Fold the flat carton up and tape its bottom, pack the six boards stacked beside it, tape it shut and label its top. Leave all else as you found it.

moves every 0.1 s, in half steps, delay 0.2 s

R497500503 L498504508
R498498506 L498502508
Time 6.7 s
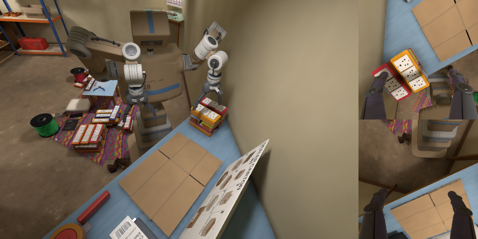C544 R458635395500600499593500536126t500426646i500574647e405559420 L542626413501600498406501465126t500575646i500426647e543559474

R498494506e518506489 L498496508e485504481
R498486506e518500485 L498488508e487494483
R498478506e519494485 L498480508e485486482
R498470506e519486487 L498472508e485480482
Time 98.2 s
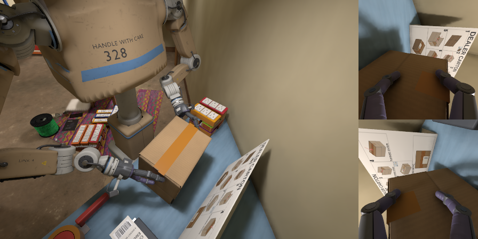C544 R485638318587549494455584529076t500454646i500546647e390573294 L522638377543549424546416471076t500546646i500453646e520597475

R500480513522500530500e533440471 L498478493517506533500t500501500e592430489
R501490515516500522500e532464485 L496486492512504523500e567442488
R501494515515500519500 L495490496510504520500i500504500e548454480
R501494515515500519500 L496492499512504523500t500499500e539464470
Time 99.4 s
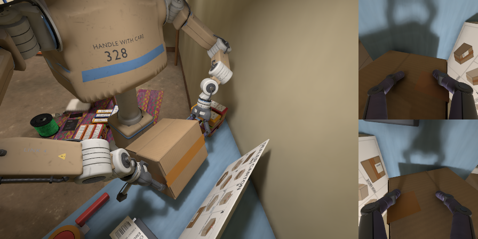C544 R483643320530591530421506561076t500454646i500546647e415549284 L525644376478591464579495439061t500539646i500462646e550571455

R500542506524502531500 L499542496523502533500t500504500i500495500e466482390
R500534506518502523500t500502501 L501534496516502522500e452488394
R499524504512500514500i500499500 L503522499511500512500
R496508501503500503500 L504506506501500503500i500496500
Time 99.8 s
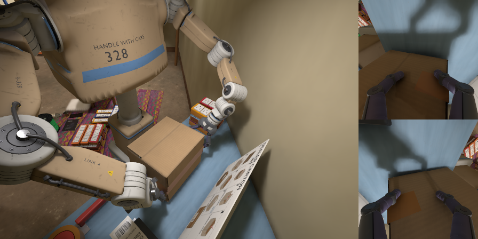C544 R482655321505587550426470560076t500454646i500546647e434556293 L525655375451586485574531440065t500542646i500461646e547567434

R489500496492500491500 L504500514494500492500t500502500
R482498492483500480500t500500499 L506498521484500478500i500497500
R482496492474498469500t500499499 L506496521473500466500t500502500e532532615
R487496496463500457500t500498499 L503496516463500457500e517538623
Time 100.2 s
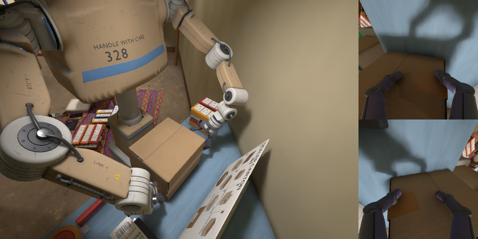C544 R481658320504586551426468560073t500456647i500545647e437559296 L527658376450586486573533440071t500544646i500457646e544567428

R491496501458500447500 L501496511456500448500
R492496504456500442500t500499500 L494496506453500445500
R494498504456500442500e413534502 L490496505453500445500
R494500506457502444500 L491498503452500447500e449548593
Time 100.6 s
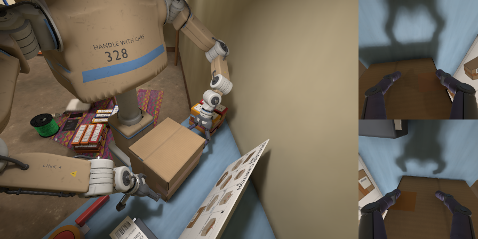C544 R479658318531591529422507562075t500454646i500545647e416558287 L529658378479590463577493437074t500546646i500455646e548574455

R494502504455502444500 L492502504454500447500e423566584
R494504504455502444500 L494506506454498446500
R493504502453502443500 L498506508453498443500
R495504503456502446500 L499502504455498444500
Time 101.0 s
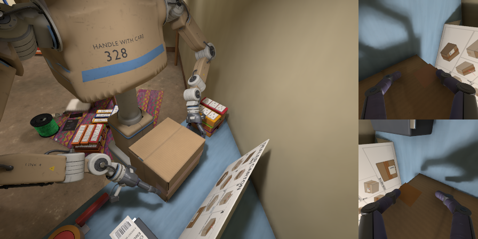C544 R480657319570571497439562549075t500454646i500545647e399568290 L528657378515571431561439450075t500546646i500455646e538584476

R496504505462500454500 L496502501461498452500
R498500506471500466500 L494500500472500464500
R500498506482500477500 L494500500482500477500
R500498506491500489500 L494498500491500489500
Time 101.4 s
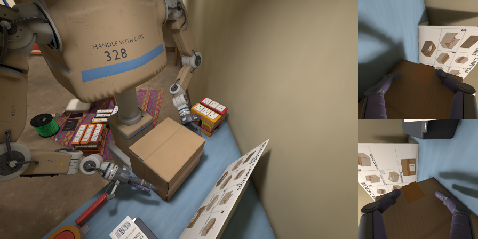C544 R479658318590539481467590527075t500454646i500545647e395587305 L528658379537538415534410474075t500546646i500455646e521596477

hold
hold
hold
R504498506t500498500i500503500 L497498497t500502500i500497500
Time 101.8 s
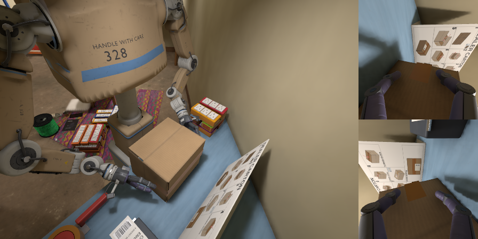C544 R479657319593531479474594521075t500454646i500545647e395592311 L528657378539531413527406479075t500546646i500455646e516599475

R507498511 L492500493
R508498513 L491500489
R510500514t500499500 L489498488
R508498513 L490496491502500501500
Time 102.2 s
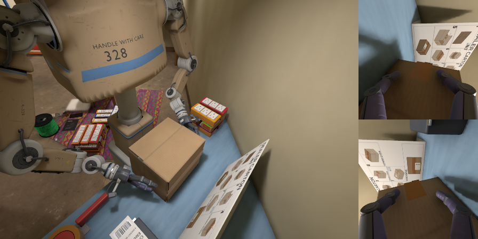C544 R480657320593531479474594522078t500453646i500547647e396592312 L527658377539531413526406479078t500548646i500453646e515599475

R505496510501498503500 L492494493503500503500
R505488510510498509500e509480471 L492488493508502509500
R506478508517500518500 L493482496515502518500
R506468506528500530500 L495472496527502534500
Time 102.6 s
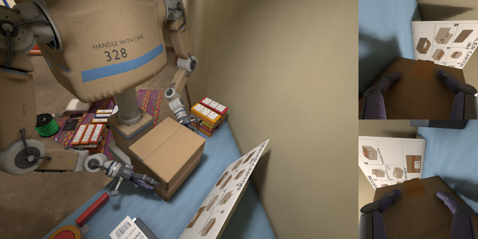C544 R482658321592533479471593522080t500452646i500548646e397593312 L526657375540533414529407478082t500551646i500452646e515600473

R506462506538498539500i500498500 L496466494534504544500t500497500
R508464507540498544500 L494466494537504548500t500497500
R508472507539498542500t500499500i500496500e530404434 L492472493536504545500t500497501e580444479
R508478509539498542500t500502500i500494501e546410448 L492480491534504544500e582438453
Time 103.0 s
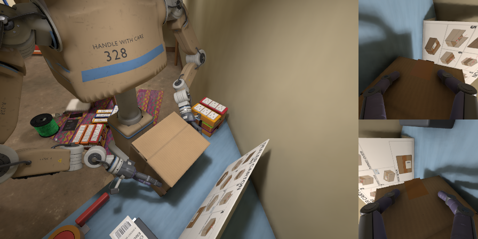C544 R482653321580559488449576540083t500452646i500551646e397580298 L526653375527559424551424460082t500550646i500451646e527593477

R508488507541498543500t500506500i500489501e555424465 L496490492536504545500i500501501e573440429
R508496507540498544500t500510500i500484500 L496498494538504546500t500496500e552454416
R509508505542500551500t500511500i500482500 L496510494542502551500i500502501
R507518504544500554500i500484500 L497520495544502554500t500498500
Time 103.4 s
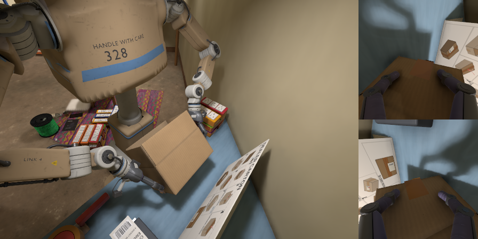C544 R482651321560580505432548555083t500452646i500551646e404562287 L526651375507579439568452445082t500549646i500451646e543581470

R507526504542500551500t500502500i500493500 L497524495542502553500t500496500i500509500
R505530504539500548500t500497500i500499500 L495530496539502550500t500492499i500516499e491472377
R505526504532500538500t500495500i500503500 L495528496531500539500t500488499i500520498e481470381
R507520504523500526500t500494500i500505500 L495520496523500526500t500490500i500513499
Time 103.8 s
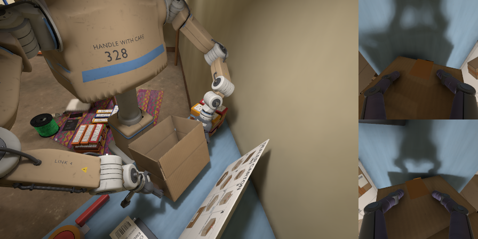C544 R482658321523591535422496563060t500461646i500537647e421557288 L526658375470590470578505437079t500548646i500453647e547576450

R502516507517500520500i500506500 L492516499517502520500t500497500i500503500
R501514509513500517500t500496500i500507500 L492514499513500519500t500504501i500494501e433484388
R503510505509500511500i500507500 L496508499509500511500t500505500i500491501e432488405
R501506503506500506500 L505500497503500503500t500506500i500490501e446496441
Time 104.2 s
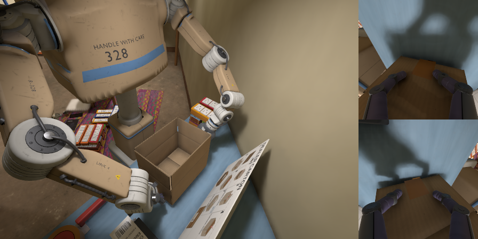C544 R482663321505587550426470560067t500457646i500540646e437561297 L525664376451586485574531440057t500540646i500466646e541571429

R494502498 L505496504e471502474
R489496494498500499500t500498500 L506494513t500503500i500494500e495502496
R488494492497500497500t500498500i500503500 L507494517499500497500t500502500i500496500e505500504
R489494494 L505494516t500503500i500495500
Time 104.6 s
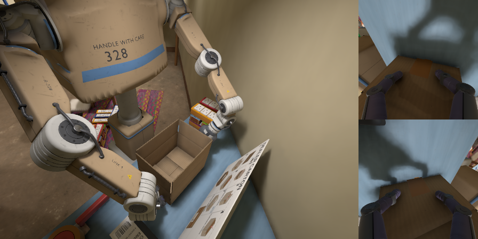C544 R482665321502584553427464559075t500454646i500545646e443565304 L527665375448584487573536441070t500545646i500458647e531570415

R490496497
hold
L496494507
hold
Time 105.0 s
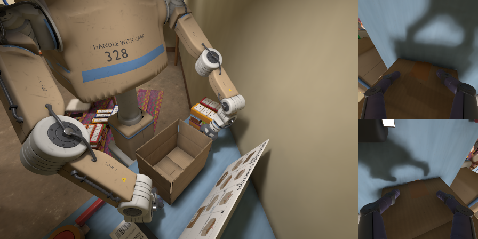C544 R480664318503585552427466559079t500452646i500547646e441564301 L528665377449585487573535441079t500548646i500453647e531570416

hold
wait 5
Le507498504
Le520496517
Le528494524
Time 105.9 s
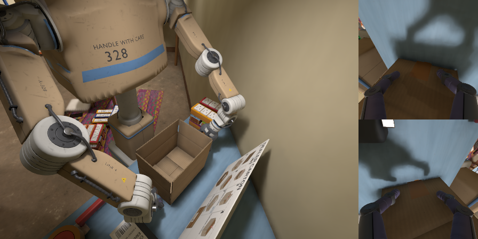C544 R480664319503585552427466559079t500452646i500548646e441564301 L528665377449585487573535441079t500548646i500452647e531570416

L496494505498500499500e526492523
Le522492517
R494494504t500495500i500505500 L496494505e520488515
R493482502497500497500t500492500i500508500 L498484508499500496500e531484527
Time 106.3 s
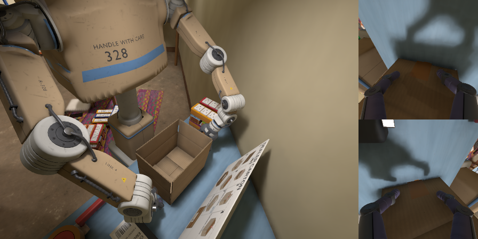C544 R480664319503585552427466559079t500452646i500548646e441564301 L528665377449585487573534441080t500548646i500452647e537569421

R492468498491500495500 L498466512497500491500e548478547
R489444494486500491500 L501442515492500485500
R485424493483500486500 L502422520490500480500
R483410495480500485500 L504410527492494479500
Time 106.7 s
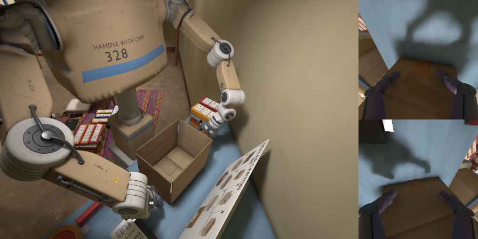C544 R479660318505587549426471560093t500445646i500554646e437561297 L529660378454587485575530440080t500548646i500452647e545566429

R481408500478502489500 L506410533498484479500
R479412506481508494500 L509420543508470482500
R480422510484510499500e476448484 L509432549515458486500
R481426513484512503500 L513438552521448488500
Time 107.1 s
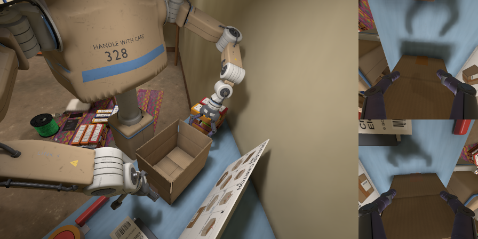C544 R476641316515593533425488566095t500444646i500555646e421548285 L532642384472593479584514448080t500548646i500452647e556557448

R480428517484514505500 L514442555524442491500e513452506
R482432524484516505500 L515448559526440491500e513436498
R484442531486516506500 L515460566525438493500e510430495
R489458543488516511500 L520480569524438497500e507440504
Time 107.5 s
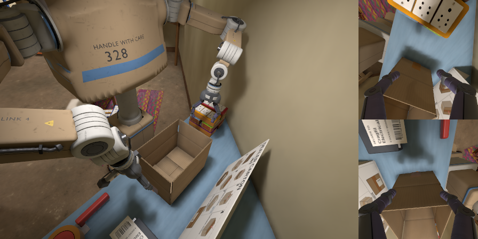C544 R472625318517597519433497574095t500444646i500555646e416537282 L536629396488598485599510488080t500548646i500452647e560548455

R493470554489518513500 L523496572521438500500e505458518
R498480566489518513500 L525508579520436502500e504470528
R498488571491518516500e601470553 L527516580518436502500e504486535
R498492566491518514500e591468556 L525518573516442501500
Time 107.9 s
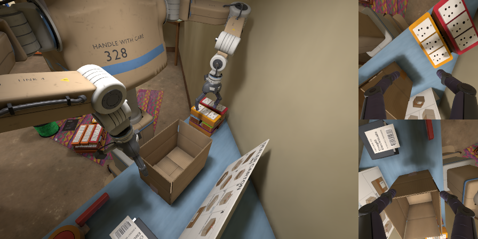C544 R470617328511599508444500583095t500444646i500555646e426530285 L541626411495600497593506536080t500548646i500452647e562536458

R496492560492516512500e578472558 L521516566514448502500
R495494542495512509500e552478546 L513510546510464501500
R496496526498508506500e530484531 L508504528506478500500
R496496511501504504500 L500500513504488499500
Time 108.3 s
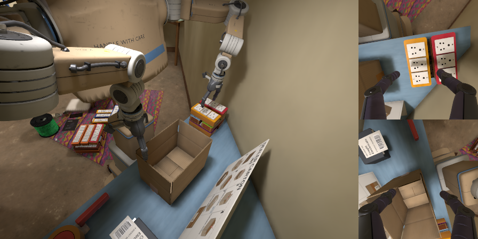C544 R470616340503600501453501588095t500444646i500555646e446523297 L546629425493600505572502569080t500548646i500452647e562535467

L497498503
hold
hold
hold
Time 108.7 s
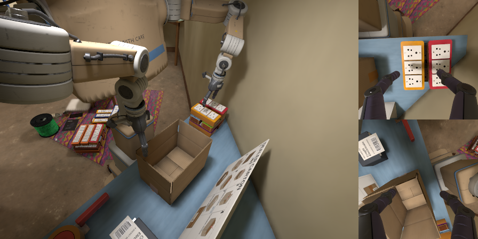C544 R470615344500600500456500590095t500444646i500555646e450521301 L547630429492599507564499577080t500548646i500452647e562535469

hold
R496500499 L496496499
R497500497 L494496498
hold
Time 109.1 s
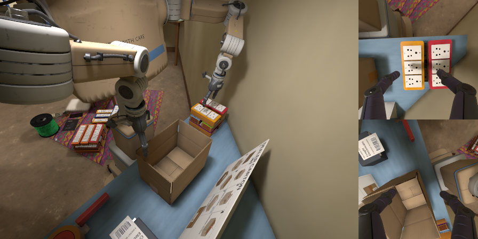C544 R470615344500600500456500590095t500444646i500555646e450521301 L547630430492599507564499577080t500548646i500452647e562535470

hold
hold
L494510494
L490524484500502500500
L490538480
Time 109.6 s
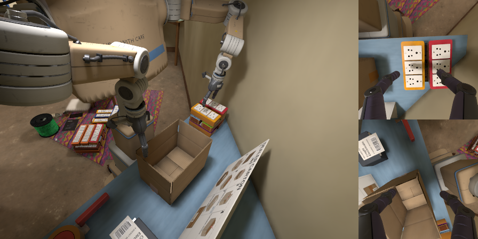C544 R470616343500600500456500590095t500444646i500555646e450521301 L547630429492599507564499577080t500548646i500452647e562535469

L490548480498502499500
L488546484
L491538489498502499500
L490530493
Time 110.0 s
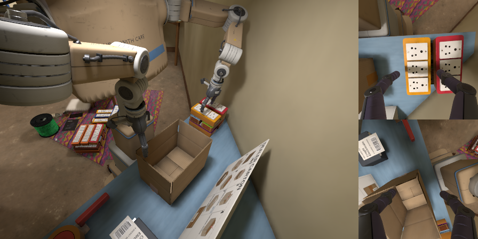C544 R470616343500600500456500590095t500444646i500555646e450521301 L545639425492599507565500576080t500548646i500452647e562541464

L492520493
L494510494
L493506496
hold
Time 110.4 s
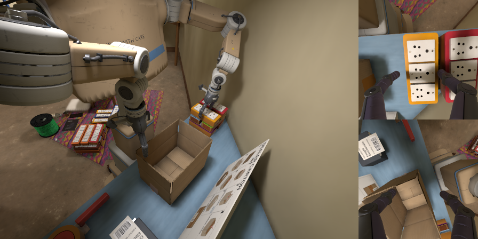C544 R470616343500600500456500590095t500444646i500555646e450521301 L544646424492599507566500575081t500550646i500452647e561546461

hold
hold
hold
L496496499t500493500i500510500
hold
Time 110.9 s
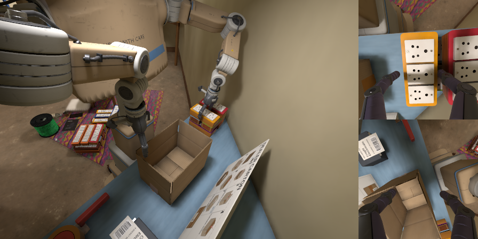C544 R470616343500600500456500590095t500444646i500555646e450521301 L544647423492599507566500575080t500549646i500452647e561547460

L495496496t500498500i500500499
Lt500494500i500506499
L494496498t500482498i500523496
L494496498t500471494i500539490
